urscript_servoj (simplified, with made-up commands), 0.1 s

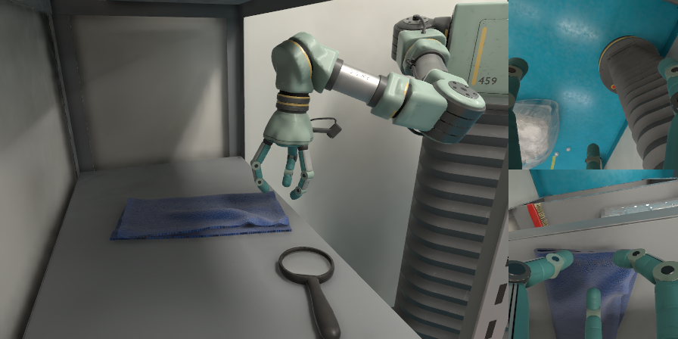R joints 69 -19 66 101 61 133 51, 491 -389 1007, 5 -7 -100, 99 12 4, 51, tips 0 -33 147, 29 17 147, -29 17 146. L joints 111 36 -96 117 -106 108 -45, 418 142 1151, 0 0 -100, 0 -100 0, 142, tips 0 82 147, 71 -41 147, -71 -41 147. Torso joints 450. Camera 1093 -154 1275, -84 -42 -34, -44 90 0
right: servoj([1.2043, -0.3279, 1.1448, 1.7554, 1.0568, 2.3153, 0.8872])
right: rq_move(164)
right: set_thumb([0.000, -0.033, 0.147])
right: set_index([0.029, 0.017, 0.147])
right: set_middle([-0.029, 0.017, 0.146])
left: servoj([1.9446, 0.6363, -1.6697, 2.0335, -1.8499, 1.8812, -0.7899])
left: rq_move(0)
left: set_thumb([0.000, 0.082, 0.147])
left: set_index([0.071, -0.041, 0.147])
left: set_middle([-0.071, -0.041, 0.147])
set_torso([0.450])

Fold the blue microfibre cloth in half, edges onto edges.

right: servoj([1.2034, -0.3225, 1.1433, 1.7463, 1.0601, 2.3160, 0.8918])
right: set_thumb([0.000, -0.034, 0.147])
right: set_index([0.029, 0.016, 0.147])
